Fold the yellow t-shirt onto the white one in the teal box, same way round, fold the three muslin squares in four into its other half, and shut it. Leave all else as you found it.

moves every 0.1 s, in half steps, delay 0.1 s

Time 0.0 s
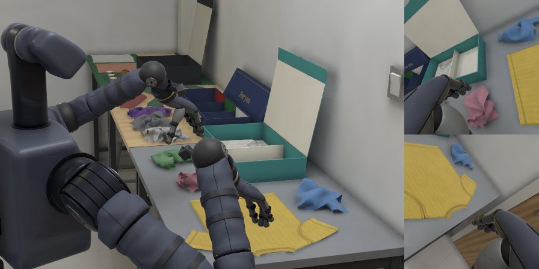C518 R525655564500600500577500564096t515488623i521606624m504606625r487607622l472604602e520662492 L492641679500600500423500436096t515512623i521394624m504394625r487393622l472396602e405630683

hold
R500496500 L500496500
R500486500e500488500 L500486500e500488500
R500474500e498474499 L500474500e500474500
R498462499e499462498 L498462499e498462499
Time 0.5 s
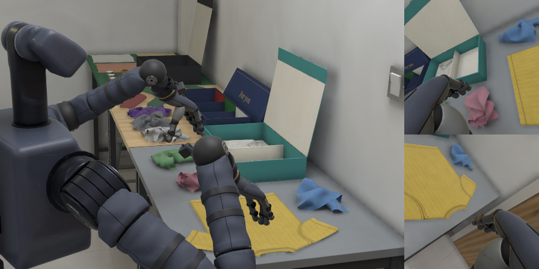C518 R525652564500600500577500564096t515488623i521606624m504606625r487607622l472604602e520660492 L492638679500600500423500436096t515512623i521394624m504394625r487393622l472396602e405628683

R498454499e503454503 L498452499e500454500
R500446500e508452507 L500446500e502452501
R500450500e505456506 L500452500e502456499
R500456500e499458502 L500458500e500458500
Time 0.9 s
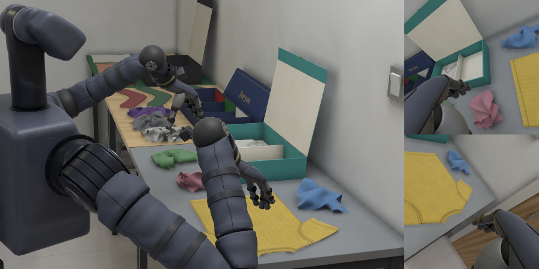C518 R525642564500600500577500564096t515488623i521606624m504606625r487607622l472604602e521650493 L492627679500600500423500436096t515512623i521394624m504394625r487393622l472396602e405618683

R500460500e499458498 L500458500e500458500
R500458500e501458498 L500458500e500458500
R500458500e500458500 L500456500e500458500
R500458500e500458500 L500458500e500458500
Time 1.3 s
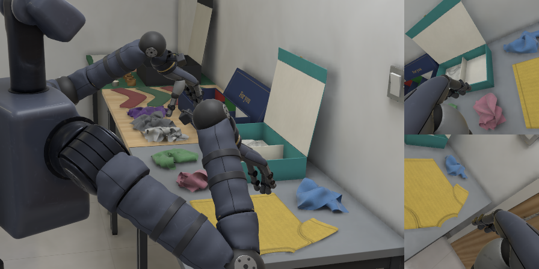C518 R525633564500600500577500564096t515488623i521606624m504606625r487607622l472604602e521641493 L492618679500600500423500436096t515512623i521394624m504394625r487393622l472396602e405609683

R500460500e500460500 L500458500e500458500
R498460499e500460500 L500460500e500460500
R498462499e498460499 L500462500e498462499
R500460500e498460499 L498460499e498460499
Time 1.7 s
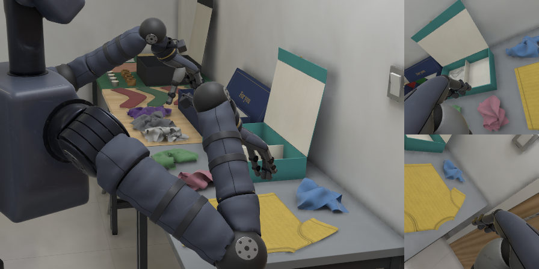C518 R525624564500600500577500564096t515488623i521606624m504606625r487607622l472604602e521632493 L492610679500600500423500436096t515512623i521394624m504394625r487393622l472396602e405600683

R500458500e498458499 L498458499e498458499
R500460500e497458497 L500460500e498458499
R500470500e492462491 L500470500e496464501
R500482500e494476492 L500482500e496478501
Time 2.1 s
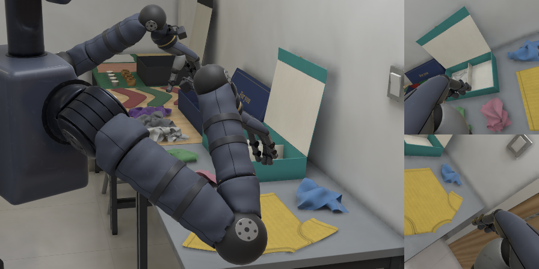C518 R525616564500600500577500564096t515488623i521606624m504606625r487607622l472604602e520623492 L492602679500600500423500436096t515512623i521394624m504394625r487393622l472396602e405592683

hold
hold
hold
L500498500
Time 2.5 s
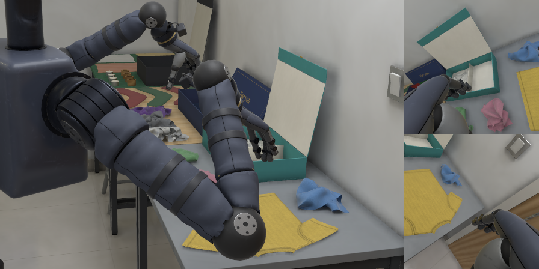C518 R525616564500600500577500564096t515488623i521606624m504606625r487607622l472604602e520622492 L492601679500600500423500436096t515512623i521394624m504394625r487393622l472396602e405591683

hold
B500500501
B501500507
B501500517
B502500528
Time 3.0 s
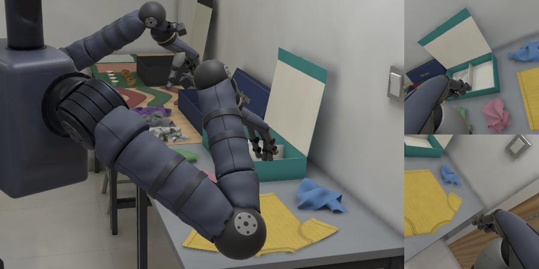C518 R525616566500600500576500565096t515488623i521606624m504606625r487607622l472604602e521622495 L491601680500600500424500435096t515512623i521394624m504394625r488393622l472396602e402591683

L497500503 B503500538
R497498503 B503500547
L497500503 B504500555
B504500562
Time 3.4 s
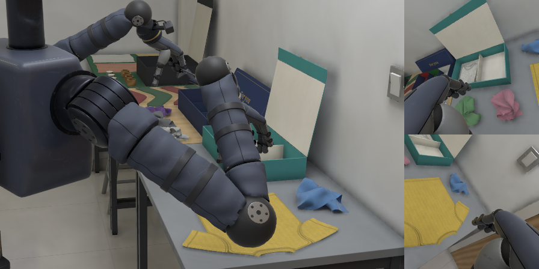C518 R523616581500600500568500574096t515488623i521606624m504606625r487607622l472604602e529622512 L475601690500600500432500427096t515512623i521394624m504394625r487393622l472396602e385591683

B505500569
R499500502 L498500499 B505500574
B506500578
L498500501 B506500581
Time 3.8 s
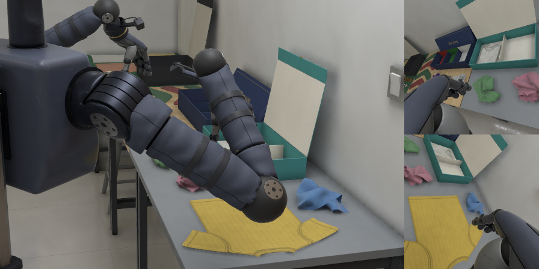C518 R516616606500600500551500586096t515488623i521606624m504606625r487607622l472604602e535622541 L446601703500600500449500414096t515512623i521394624m504394625r487393622l472396602e359591677

B506500583
R498498499 B506500582
L499498498 B506500581
B506500579
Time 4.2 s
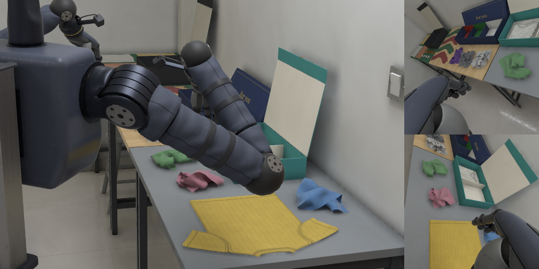C518 R500615633500600500529500596096t515488623i521606624m504606625r487607622l472604602e536622574 L410601711500600500471500404096t515512623i521394624m504394625r487393622l472396602e331591664

B505500575
B505500570
B505500564
B505500556
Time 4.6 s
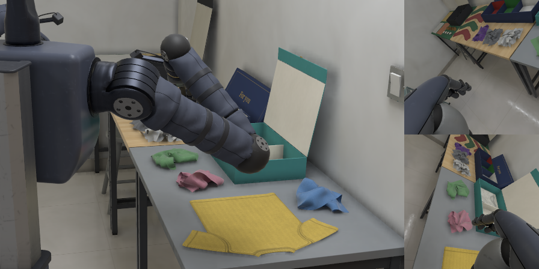C518 R482615653500600500508500600096t515488623i521606624m504606625r487607622l472604602e529622602 L376601709500600500492500400096t515512623i521394624m504394625r487393622l472396602e310591647

R502500499 L502500501 B504500548
L504500501 B503500539
B502500529
L502498499 B501500518
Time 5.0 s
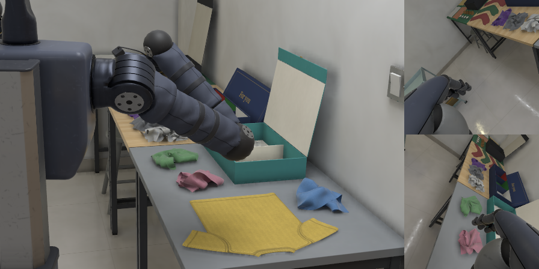C518 R468615664500600500494500600096t515488623i521606624m504606625r487607622l472604602e523622618 L356601705500600500506500400096t515512623i521394624m504394625r487393622l472396602e301591636

R502500499 L502498499 B501500509
R504500499 L504498499 B505500502
B516500499
L501502504 B529500499
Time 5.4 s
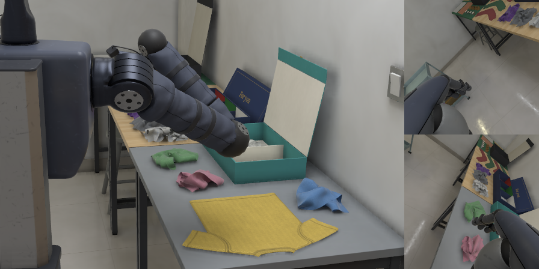C518 R466615666500600500492500600096t515488623i521606624m504606625r487607622l472604602e522622622 L353600705500600500508500400096t515512623i521394624m504394625r487393622l472396602e299591638

B541500501
B551500502
B559500502
B563500502
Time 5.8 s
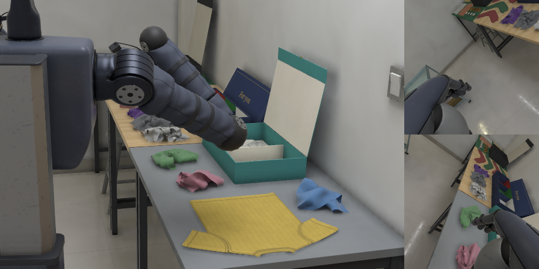C518 R465615685500600500492500600096t515488623i521606624m504606625r487607622l472604602e520622642 L352601724500600500508500400096t515512623i521394624m504394625r487393622l472396602e298591658

R500500500 B564500502
B562500501
B558500501
B550500501
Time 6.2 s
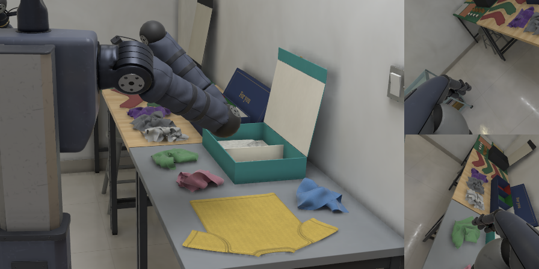C518 R462616712500600500492500600096t515488623i521606624m504606625r487607622l472604602e518622669 L349601751500600500508500400096t515512623i521394624m504394625r487393622l472396602e295591684

B540500500
B528500500
B515500500
B504500498
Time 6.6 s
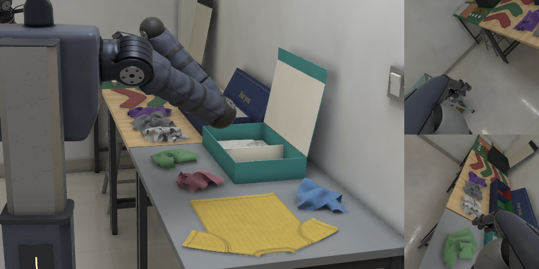C518 R460616728500600500491500600096t515488623i521606624m504606625r487607622l472604602e517622682 L348601767500600500509500400096t515512623i521394624m504394625r487393622l472396602e294591697

B500500491
B500500483
B501500475
L505502506 B502500468
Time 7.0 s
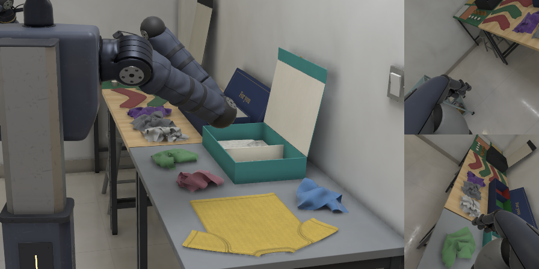C518 R463615726500600500494500600096t515488623i521606624m504606625r487607622l472604602e519622678 L352601767500600500506500400096t515512623i521394624m504394625r487393622l472396602e297591701

R502502501 B503500461
B503500455
B504500449
R502498499 B504500443
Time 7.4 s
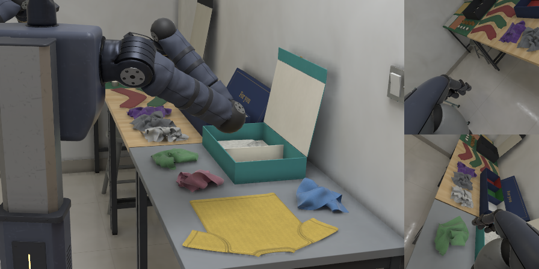C518 R476615719500600500506500600096t515488623i521606624m504606625r487607622l472604602e526622663 L370601774500600500494500400096t515512623i521394624m504394625r487393622l472396602e309591716

L502500501 B504500438
B505500433
R501500498 L502500499 B506500428
B506500424
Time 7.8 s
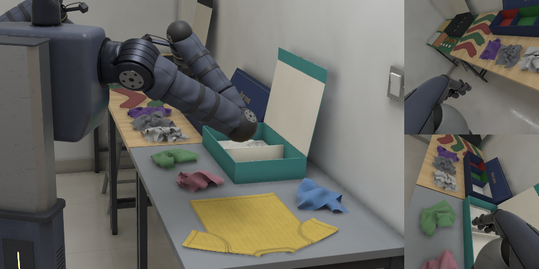C518 R493615706500600500525500597096t515488623i521606624m504606625r487607622l472604602e532622641 L400601780500600500475500403096t515512623i521394624m504394625r487393622l472396602e329591735

R501500498 B505500421
B505500418
B506500416
L501498498 B507500415
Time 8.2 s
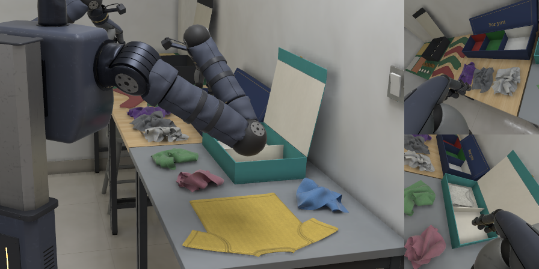C518 R511615685500600500547500588096t515488623i521606624m504606625r487607622l472604602e533622612 L437601779500600500453500412096t515512623i521394624m504394625r487393622l472396602e359591752

B506500414
B506500414
B506500415
B506500417
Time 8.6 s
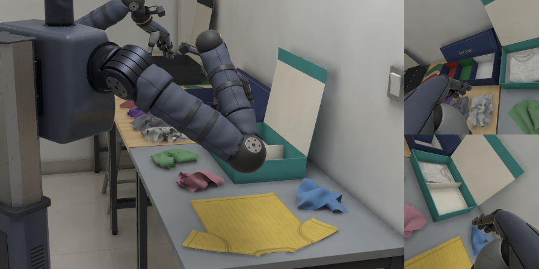C518 R524615659500600500568500574096t515488623i521606624m504606625r487607622l472604602e527622583 L476601768500600500432500426096t515512623i521394624m504394625r487393622l472396602e393590761

B506500419
B506500421
B506500425
B505500429
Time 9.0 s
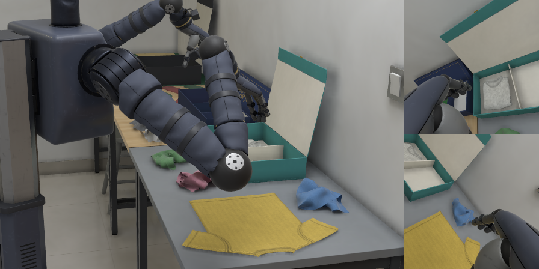C518 R529615632500600500583500556096t515488623i521606624m504606625r487607622l472604602e514622558 L509601749500600500417500444096t515512623i521394624m504394625r487393622l472396602e426590762

B505500434
L498500501 B505500440
B504500446
B503500452
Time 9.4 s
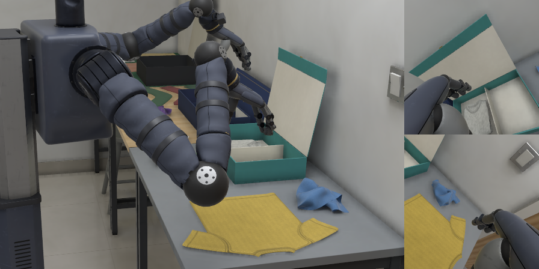C518 R529615610500600500592500539096t515488623i521606624m504606625r487607622l472604602e501622541 L531601729500600500408500461096t515512623i521394624m504394625r487393622l472396602e451591758

R499500502 B503500459
B503500466
L498500501 B502500473
B502500480
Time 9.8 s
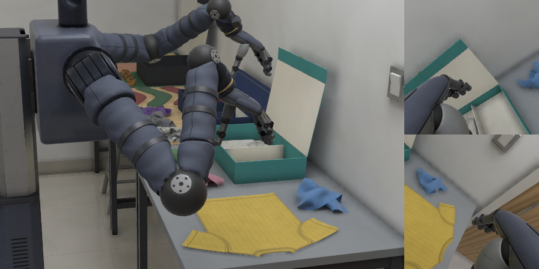C518 R527616597500600500596500528096t515488623i521606624m504606625r487607622l472604602e492622532 L543601715500600500404500472096t515512623i521394624m504394625r487393622l472396602e466591753

R499498502 B501500489
R499498504 L499498504
hold
hold
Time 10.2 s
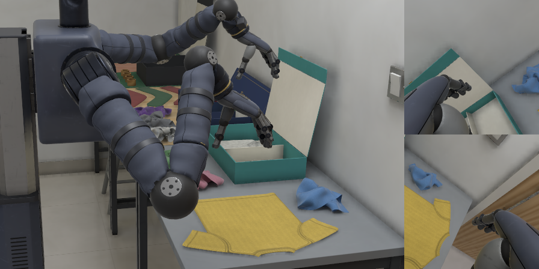C518 R526615594500600500597500525096t515488623i521606624m504606625r487607622l472604602e491622531 L546601711500600500403500475096t515512623i521394624m504394625r487393622l472396602e468591752

R500500500
hold
hold
hold
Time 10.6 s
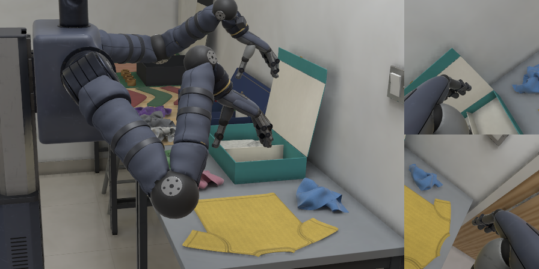C518 R526615594500600500597500525096t515488623i521606624m504606625r487607622l472604602e491622531 L545601711500600500403500475096t515512623i521394624m504394625r487393622l472396602e468591752

R500502500t500501500i500499500m500499500r500499500 L498502499t500499500i500501500m500501500r500501500
R503510503t500509501i500491501m500491500r500491500l500493504e492500491 L492512491t500491501i500509501m500509500r500509500l500507504
R506522506500498500500t500512501i500487501m500488500r500488500l500491505e486496485 L486524483500502500500t500488501i500513501m500512500r500512500l500509505
R507536511500496500500t500515501i500487501m500488500r500488500l501491504e478494475 L477540472t500485501i500513501m500512500r500512500l501509504
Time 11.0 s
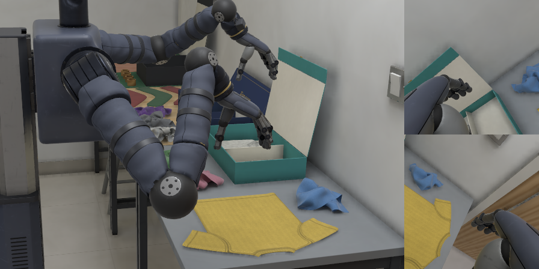C518 R527618595500600500597500526086t515496624i521596625m504598625r488598622l472598606e489622529 L544603710500600500403500475086t515504624i521404625m504402625r488402622l472402605e467592753

R509548513t500513500i500488500m500488500r500488500l501490504e473492471 L471552464500504500500t500487500i500512500m500512500r500512500l501510504
R506552514500496500500t500512500i500489500m500488500r500488500l500492502e473492471 L468558461t500488500i500511500m500512500r500512500l500508502
R504552514t500513500i500490500m500488500r500488500l500487501e474502482 L467558463500504500500t500487500i500510500m500512500r500512500l500513501
R504552514501496498500t500512500i500489500m500488500r500488500l500488500 L467558463500504500500t500488500i500511500m500512500r500512500l500512500
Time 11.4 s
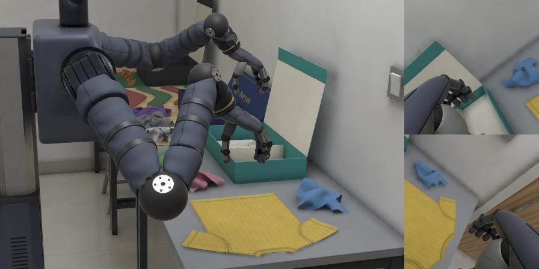C518 R528628597499600499596501528055t515512624i521582626m504583625r488583622l473585609e484621524 L537615702500600500403500478055t515488624i521418626m504417625r488417622l473415609e465599753

R502550515501496498500t500510500i500490500m500489500r500489500l500489500 L467558463500504500500t500490500i500512500m500512500r500512500l500511500
R500550515500496500500t501508499i500494499m500497499r500494500l500495500 L465558462499504502500t500502500i500501500m500501500r500506500l500505500
R498550514502496501500t500499500i500497500m500497500l500497500 L465558462499504502500t501490498i500506499m500503499r500505500l500505500
R498548514502496501500t500505499i500495499m500497500r500499500 L467558463500504500500t500498500i500503500m500504500
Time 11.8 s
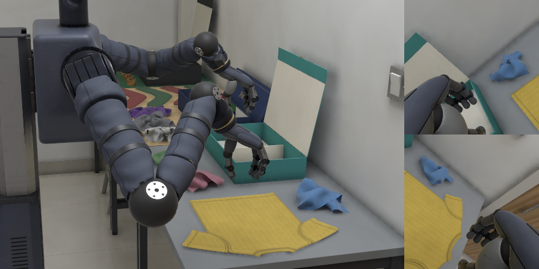C518 R529639600500600500595500531036t516522624i521572625m504574625r488573622l472575609e479625524 L530627694500600500402500481039t515480624i521427626m504425625r488428622l473426609e462606752

R496548513500496500500t501518496i500488498m500493499 L467558465500504500500t500497500i500504500m500505500
R495548515501494498500t500503500i500498500m500499500e476528509 L465558464500504500500t500496500i500503500m500501500
R493548515501494498500t499494501i500505501e472530508 L465558464500504500500t501480494i500511497m500504498
R485546514500494500500 L465558464500504500500t500496499i500503499m500502499
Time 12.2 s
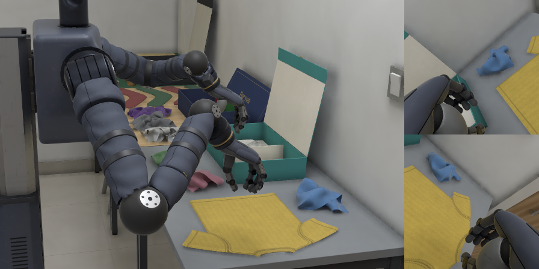C518 R528650604500600500594500535027t515528624i521568625m504571625r488572622l472574609e474630525 L523640686500600500401500483022t516470623i521435625m504430625r488430622l473428609e460613750

R476546511500494500500 L465558464500506500500t499506502i500496501m500500501
R467546511500492500500 L463558464500506500500t499511503e488528492
R459544511500492500500 L463556464500506500500
R455544509500492500500 L462558466
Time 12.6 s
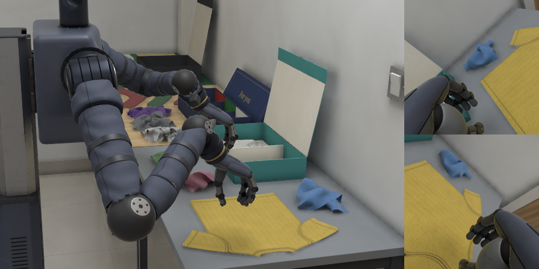C518 R521659606500600500592500540034t514523624i521571625m504571625r488572622l472574609e468632524 L515652679500600500401501488029t515475624i521431626m504430625r488430622l473428609e457620748

R452544508500492500500 L464560468499504502500
R450544506500494500500 L466560469499506502500
R449544503500494500500 L467560471500506500500
R447544503 L468562474
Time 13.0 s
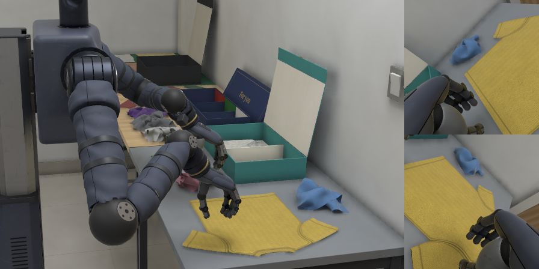C518 R511669607500600500590500544034t514523624i521571625m504571625r488572622l472574609e459633522 L508665672500600500400500491030t515475624i521431626m504430625r488430622l473428609e454627745

R448542501 L470562476e481528488
R454536501 L477552480e486520490
R465526498 L483540488
R482514499 L492522493
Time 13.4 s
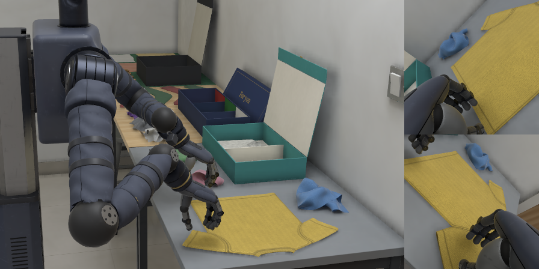C518 R501677607500600500589500545034t514523624i521571625m504571625r488572622l472574609e451633520 L503676668500600500400500491030t515475624i521431626m504430625r488430622l473428609e450632742

R494504500
hold
hold
R500512500 L499510502
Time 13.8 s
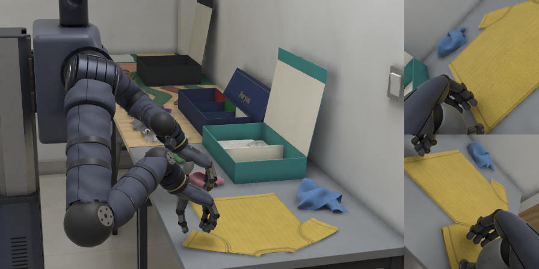C518 R500677607500600500589500545034t514523624i521571625m504571625r488572622l472574609e450633520 L503677668500600500400500491030t515475624i521431626m504430625r488430622l473428609e450633742

R500522500 L501522502
R499528498 L502528501
R499524498 L500524500
R498516499 L500514500
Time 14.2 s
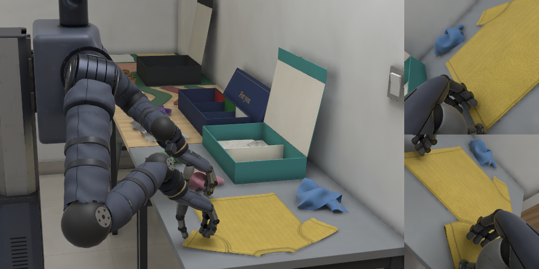C518 R500682607500600500589500545034t514523624i521571625m504571625r488572622l472574609e448634521 L503682668500600500400500491030t515475624i521431626m504430625r488430622l473428609e448634742

R500506500 L500504500
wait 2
L500500500
R500502500 L500502500
R500504500 L500504500
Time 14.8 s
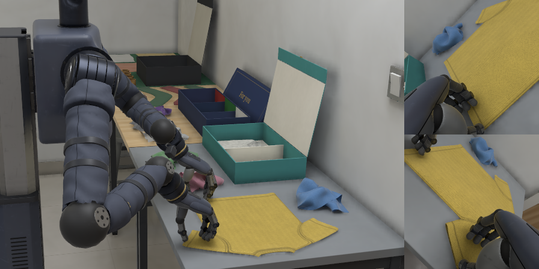C518 R500683607500600500589500545034t514523624i521571625m504571625r488572622l472574609e448634521 L503683668500600500400500491030t515475624i521431626m504430625r488430622l473428609e448634742

hold
R499502502 L500502500
R499502502 L500502500
R500504500 L500504500
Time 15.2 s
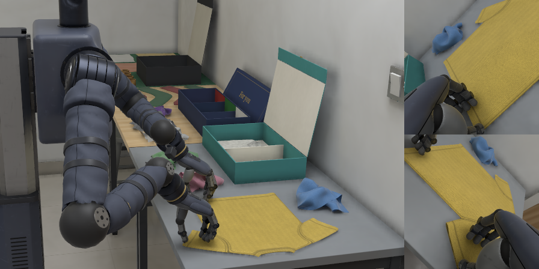C518 R500684607500600500589500545034t514523624i521571625m504571625r488572622l472574609e448634521 L503684668500600500400500491030t515475624i521431626m504430625r488430622l473428609e448634741

hold
R500504500 L500502500
L500502500
R500502500 L500504500
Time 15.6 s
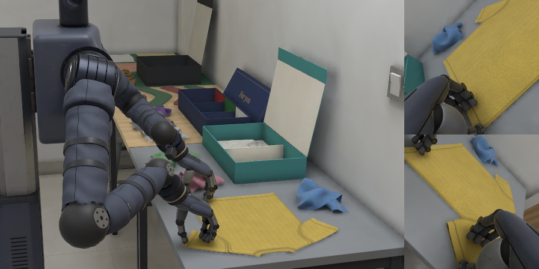C518 R500685607500600500589500545034t514523624i521571625m504571625r488572622l472574609e448634521 L503684668500600500400500491030t515475624i521431626m504430625r488430622l473428609e448635741

hold
hold
hold
R500502500 L498502499
L498504499
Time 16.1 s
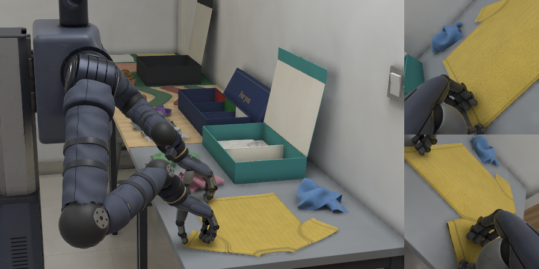C518 R500685607500600500589500545034t515523624i521571625m504571625r488572622l472574609e447634521 L503685668500600500400500491030t515475624i521431626m504430625r488430622l473428609e448635741

R498502499 L500506500
R498504499 L500508500
R500504500
Rt501499501
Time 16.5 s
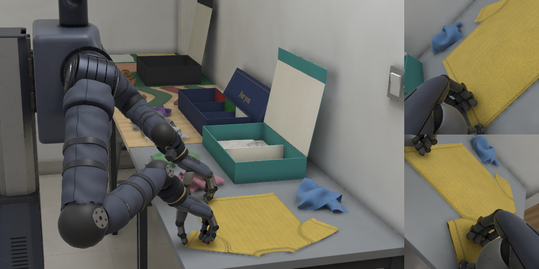C518 R500685607500600500589500545034t515523624i521571625m504571625r488572622l472574609e447634521 L503685668501600500400501491030t515475624i521431625m504431625r488430622l473428609e447635741

hold
R500504500
R502504501t501505499i500498500m500499500r500494500l500494500 L499506502t500495500i500502500m500501500r500507500l500507500
R504504501t501514497i500493499m500496499 L502506501t501487497i500507498m500503499
R506504502t503526492i500486497m500493498r500495500l500495500 L504506501t502475492i500514496m500507498
R505504504t504535485i499480494m500490497r500497500l500497500 L504506501t504467486i499519494m500510497r500502500l500502500
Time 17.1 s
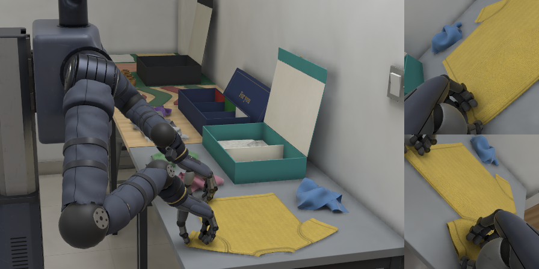C518 R501685607500600500589500545014t516537621i521564624m504567624r488566622l472568609e448635521 L503685668500600500400500491010t516462621i521438624m504435624r488436622l472434609e448635741

R503502503t504530485i499482493m500489497r500497500l500496500 L504504501t504471485i499517494m500509497r500502500l500502500
R503502503t502518491i499487495r500496500l500496500 L504504501t503478488i499515495m500507498r500503500l500503500
R506504502t503518491i500484494m500494499r500496500l500496500 L506504502t504477487i500517494m500507498r500504500l500504500
R508504502t503516492r500496500l500496500 L506506502m501507498
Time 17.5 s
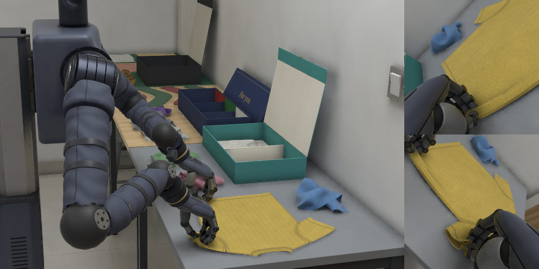C518 R502686608500600500589500545000t516549617i521561624m504558622r488562622l472564609e448635522 L504686668500600500400500492000t516455619i520441624m504440623r488440622l472438609e448635741

R508504502t503520489i499480493m501494499r500496500l500496500 L508506502t504474485i500520492m501509497r500503500l500503500
R507506504500500500500t503521488i498479492m501494498r500497500 L508506502t504473484r500503500l500503500
R506506502t503522487i499478492m500494498r500497500l501498500 Lt503473484i497521492m500507498
R506506500t504523486i500477491m500493497l500498500 L504506499t503473484r500503500l500503500
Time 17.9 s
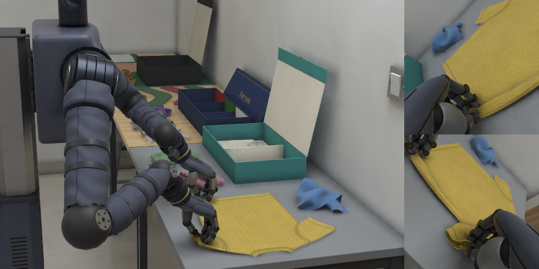C518 R503685609501600500589499545000t516549618i520561624m504557623r488558622l472560609e449636523 L505685668501600500400501491000t517453620i524441624m504445622r488443622l472441609e448635741

R506506500r500498500l500498500 L506506502i496522491m500506498
R506506502t505524485i501476490m501493497r500498500l500498500 L505506504499500502500t505472483i499523490m501506498r500502500l500502500
Lt506471483i501524490m501507498r500502500l500502500
Rm501492497
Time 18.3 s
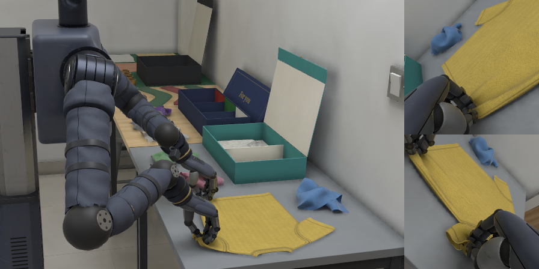C518 R504685609501600500589499545000t517550618i523560625m504556623r488555622l472557609e449636523 L506685668500600499400500492000t516453620i517440625m504446622r488446622l472444609e448635741

R500508500t503524486m500492497r500499500l500499500 Lt505471482i502525489
Rm500491497 L501506502i501526489m500508497r500501500l500501500
Ri495478491r500498500l500498500 Lt504471482r500501500
Rt504523486m501491496 Lt502470481l500501500
